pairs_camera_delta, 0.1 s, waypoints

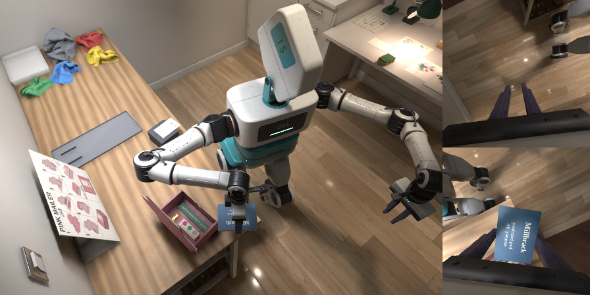R 61 260 1054, 3 59 81, 2 81 -59, 105. L 614 246 1009, 2 58 81, -37 -75 55, 30. Base. Camera 1157, -3 -59 -81

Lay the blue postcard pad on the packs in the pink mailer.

R: position x=+1 y=+0 z=+0 rotation rx=+0.2 ry=+0.2 rz=+0.3 grip=-4 | L: position x=+0 y=+0 z=+0 rotation rx=-0.7 ry=-0.1 rz=+0.0 | base forward=+0 left=+0 turn_left=-11.1
